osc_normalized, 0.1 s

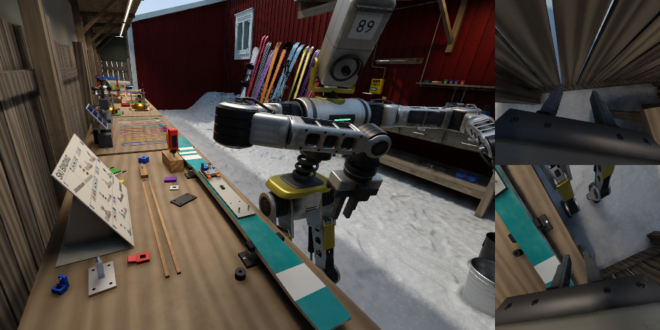R 316 -168 193, -19 5 -98, 25 97 0, 25. L 575 171 224, 62 -18 -76, -28 -96 0, 50. Base. Camera 675 -640 515, -83 44 -36, 45 89 6

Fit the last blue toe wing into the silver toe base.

[-0.012, -0.030, 0.006, 0.000, 0.000, -0.041, 0.55, 0.000, 0.000, 0.000, 0.000, 0.000, 0.000, 0.09, 0.000, 0.000, 0.000]
